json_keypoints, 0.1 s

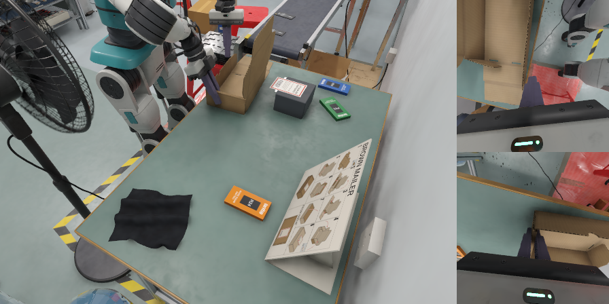R 370 -118 758, 43 -3 -90, 7 100 0, 9. L 311 149 783, 9 -16 -98, -98 -19 -6, 0. Base. Camera 664 -867 1390, -21 62 -75, 95 33 0
{"right": {"points": [317.7, -114.1, 866.1, 368.5, -132.1, 757.9, 370.6, -103.5, 757.9]}, "left": {"points": [301.0, 169.0, 901.0, 301.7, 147.6, 782.5, 321.3, 151.4, 783.6]}, "base": [0.0, 0.0, 0.000]}

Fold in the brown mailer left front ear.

{"right": {"points": [317.0, -114.3, 861.3, 368.1, -128.1, 753.2, 369.6, -108.1, 753.2]}, "left": {"points": [323.8, 172.3, 882.9, 324.5, 151.1, 764.3, 344.1, 154.9, 765.4]}, "base": [0.0, -0.1, 0.000]}
